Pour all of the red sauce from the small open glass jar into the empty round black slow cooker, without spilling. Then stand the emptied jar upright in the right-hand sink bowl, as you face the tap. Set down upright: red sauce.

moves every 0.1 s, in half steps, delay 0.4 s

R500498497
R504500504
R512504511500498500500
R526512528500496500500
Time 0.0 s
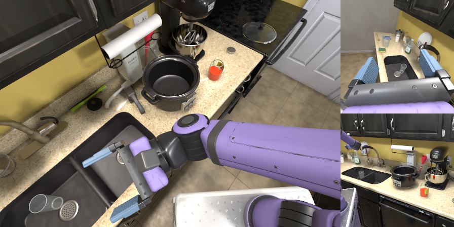C562 R472580259412507453454460580094e594523238

R539520546499496499500
R551526563496498496500
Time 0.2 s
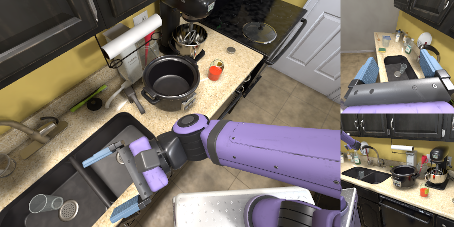C562 R472580259412507453454461580094e594523238

R559530575494502495500
R564534582493508493500
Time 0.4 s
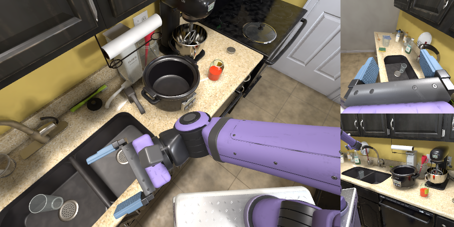C562 R474581261412507452454461579094e593523238

R562534583491514489500
R562534583491516489500
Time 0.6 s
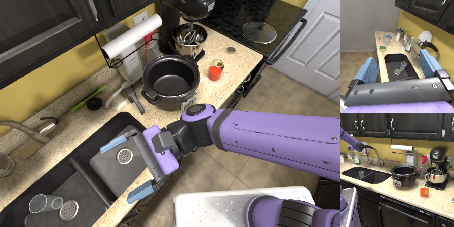C562 R479584267413507451453462579094e593523240

R562534583491516489500
R562534583491518489500
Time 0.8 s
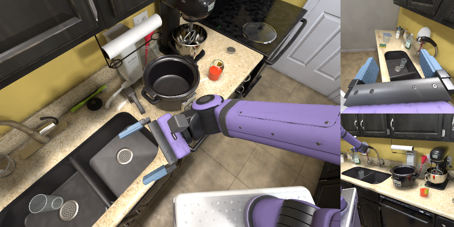C562 R486588276412508452453465581094e592523241

R562534583492520488500
R562534583492520488500
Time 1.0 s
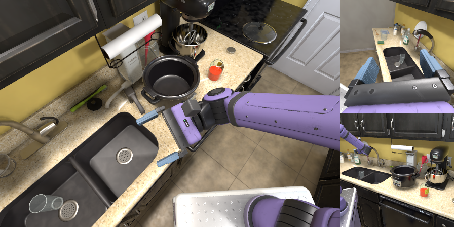C562 R493591286410510457456470585094e591523243

R562534583492520488500
R561534585492522488500
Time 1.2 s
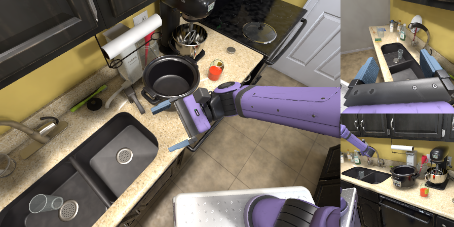C562 R500595295408512463461475588094e590523246

R561534585492524488500
R564534585492526488500
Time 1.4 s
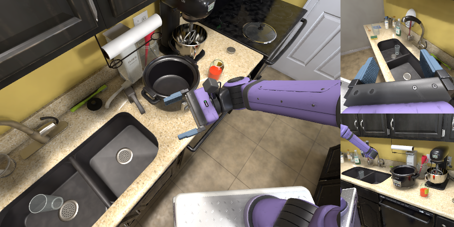C562 R505598302406514468465478591094e589524248

R564534585492528488500
R562534586494528489500e482510538
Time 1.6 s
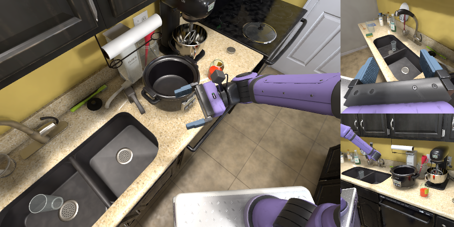C562 R514603314405519476473483595094e588524252

R562534586494530489500
R564536585492532488500
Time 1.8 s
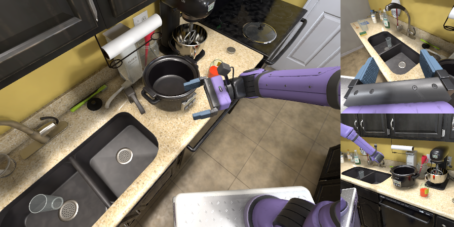C562 R521607324404523485482488597094e587525256

R565534586492532488500
R562534586492534488500
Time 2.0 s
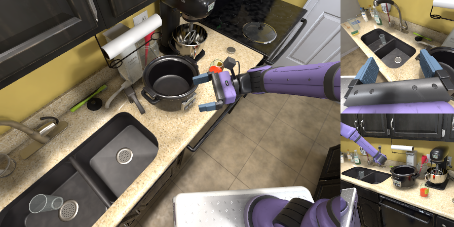C562 R528611334404526494491491599094e586526260

R562536586492536488500
R562536583492536488500
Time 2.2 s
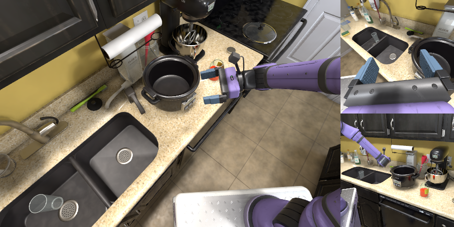C562 R535616344405531505503494600094e584528265

R559536583492536488500
R557536581494536489500e480522544
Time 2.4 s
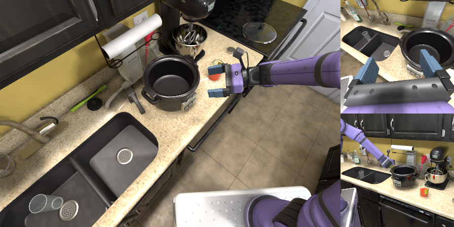C562 R542620354408535515515497599094e583529270

R555536579494538489500
R552538577494538489500
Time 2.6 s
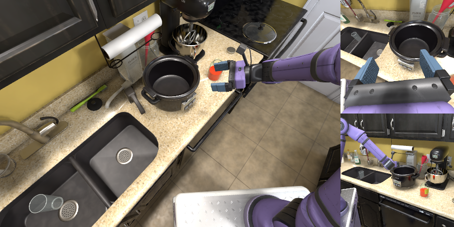C562 R549624363412540526528499596094e581531274

R551538578492538490500
R546538577492538490500
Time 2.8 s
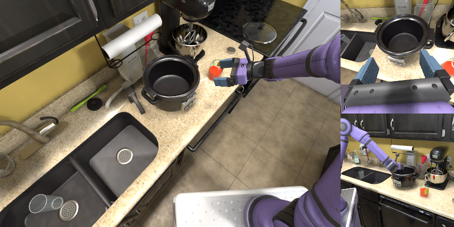C562 R554627370416544533537500593094e580533279

R545540576492538490500
R542544576492536490500e470540551
